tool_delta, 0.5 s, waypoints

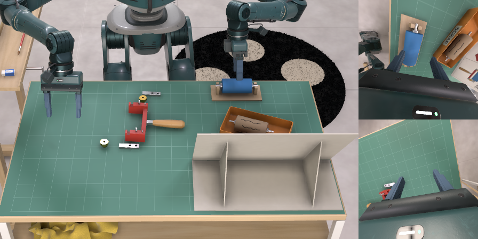R -315 1182 1262, 0 93 -37, -100 1 4, 74. L 214 1247 1538, 6 96 -28, 3 -28 -96, 66. Base. Camera 1344, 1 69 72, 100 -2 0

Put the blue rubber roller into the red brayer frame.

L498478559500500501500 B500500500
